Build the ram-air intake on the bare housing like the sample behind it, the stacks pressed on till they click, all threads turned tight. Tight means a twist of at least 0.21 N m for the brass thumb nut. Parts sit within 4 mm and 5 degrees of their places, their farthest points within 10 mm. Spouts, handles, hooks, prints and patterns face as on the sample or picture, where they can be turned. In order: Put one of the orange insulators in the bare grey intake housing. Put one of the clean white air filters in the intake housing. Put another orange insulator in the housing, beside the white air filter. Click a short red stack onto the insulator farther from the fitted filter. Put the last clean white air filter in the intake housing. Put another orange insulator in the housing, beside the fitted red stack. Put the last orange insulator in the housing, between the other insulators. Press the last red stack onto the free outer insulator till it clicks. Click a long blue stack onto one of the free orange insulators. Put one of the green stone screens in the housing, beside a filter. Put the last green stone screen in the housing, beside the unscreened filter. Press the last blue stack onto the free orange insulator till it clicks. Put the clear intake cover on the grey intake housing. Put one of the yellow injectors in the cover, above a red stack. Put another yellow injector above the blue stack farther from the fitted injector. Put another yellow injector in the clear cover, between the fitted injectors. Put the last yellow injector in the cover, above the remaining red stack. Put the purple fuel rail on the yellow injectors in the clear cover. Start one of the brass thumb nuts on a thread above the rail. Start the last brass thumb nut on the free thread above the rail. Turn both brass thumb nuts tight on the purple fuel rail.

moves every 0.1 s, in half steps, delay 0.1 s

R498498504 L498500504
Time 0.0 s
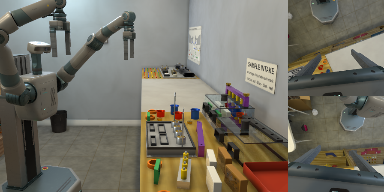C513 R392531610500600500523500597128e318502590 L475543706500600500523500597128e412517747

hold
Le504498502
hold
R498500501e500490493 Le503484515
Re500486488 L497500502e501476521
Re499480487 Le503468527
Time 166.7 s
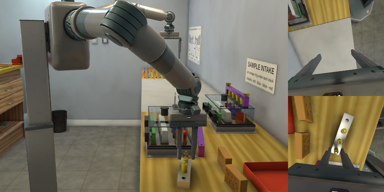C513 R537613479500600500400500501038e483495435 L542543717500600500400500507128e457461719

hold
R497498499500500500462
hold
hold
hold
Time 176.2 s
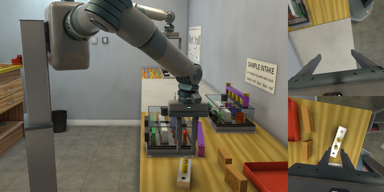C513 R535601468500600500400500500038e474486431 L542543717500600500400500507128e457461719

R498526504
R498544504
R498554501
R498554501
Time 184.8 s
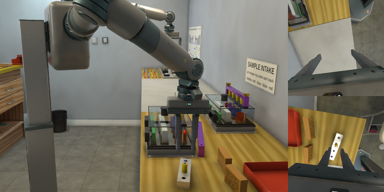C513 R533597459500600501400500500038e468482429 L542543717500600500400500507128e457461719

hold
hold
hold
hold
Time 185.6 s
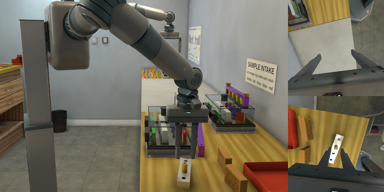C513 R532603458500600500400500500038e470483430 L542543717500600500400500507128e457461719

R499556503
R498548501
R496532500
hold
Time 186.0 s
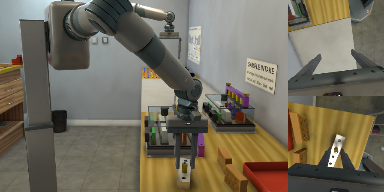C513 R533612458500600501400500500038e474487431 L542543717500600500400500507128e457461719

hold
hold
R498498501
hold
R498498501500500500462
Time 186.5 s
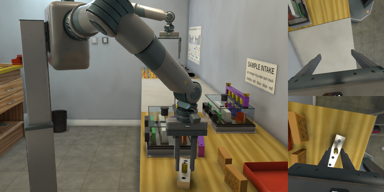C513 R532613458500600500400500500038e475488432 L542543717500600500400500507128e457461719

hold
hold
hold
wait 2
R498482501
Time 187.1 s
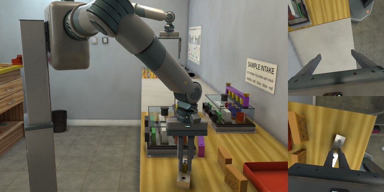C513 R533613458500600501400500500017e475488432 L542543717500600500400500507128e457461719

R498464501
R496438505
R493414514e465472489
R485392540e459472488
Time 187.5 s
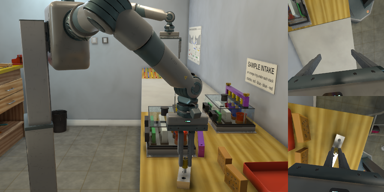C513 R533608459500600500400500500017e473486431 L542543717500600500400500507128e457461719

R476376570
R468378602
R464390625
R463406643
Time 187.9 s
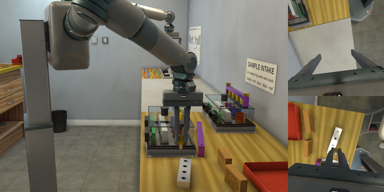C513 R529589470501600500400501500017e466481429 L542543717500600500400500507128e457461719

R466420655
R472434663
R479442668
R488450670
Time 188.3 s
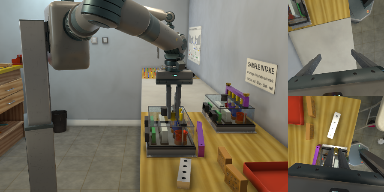C513 R525577494500600500400500500017e471483430 L542543717500600500400500507128e457461719

R494454672
R503458674e657588592
R511462676e664588618
R521468674e664576640
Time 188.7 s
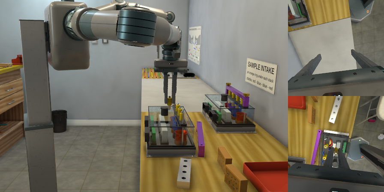C513 R525570522500600500400500500017e492497440 L542543717500600500400500507128e457461719

R529474674
R538486673
R543502670
R545532654
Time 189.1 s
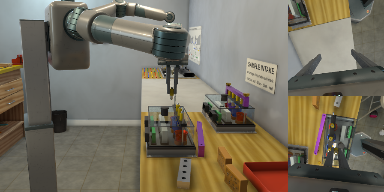C513 R530567549500600500400500500017e517508462 L542543717500600500400500507128e457461719

R543556634
R532568594
R517564553
R507544522
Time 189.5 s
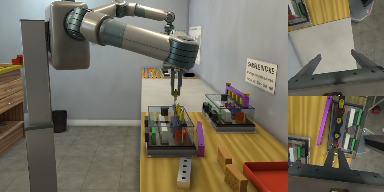C513 R537575569499600500400499500017e529517484 L542543717500600500400500507128e457461719

R500524504
hold
hold
hold
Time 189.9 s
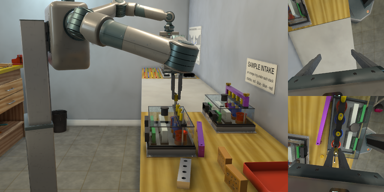C513 R538579571500600500400500500017e530520486 L542543717500600500400500507128e456461719

hold
hold
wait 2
R498498497
hold
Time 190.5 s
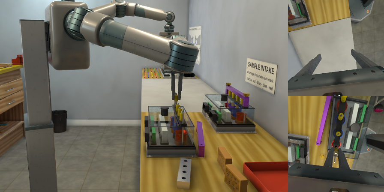C513 R538579571500600500400500500017e530520486 L542543717500600500400500507128e457461719

hold
hold
R497508499
R497518499
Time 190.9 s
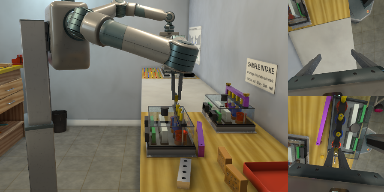C513 R538579570500600500400500500017e529520486 L542543717500600500400500507128e457461719

R497526499
R498530501
R498532501
R498536501
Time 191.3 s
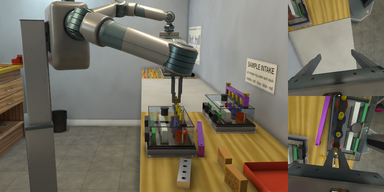C513 R538583570500600500400500500017e529522486 L542543717500600500400500507128e457461719

R497542499
R497546499
R497538499
R497524499
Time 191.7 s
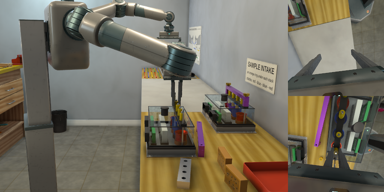C513 R538587571500600500400500500017e528524486 L541543717500600500400500507128e457461719

R497514499
R497502499
R497500499
hold
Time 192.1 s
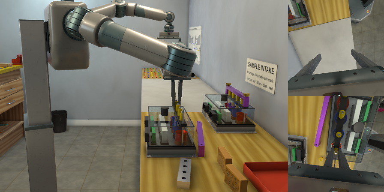C513 R538587571500600500400500500017e528524486 L542543717500600500400500507128e457461719

hold
hold
hold
hold
R497500499500500500515
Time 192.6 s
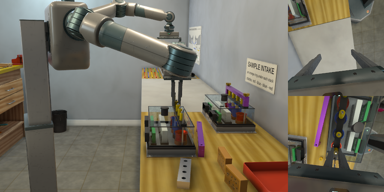C513 R538587571500600500400500500017e528524486 L542543717500600500400500507128e457461719

hold
hold
hold
hold
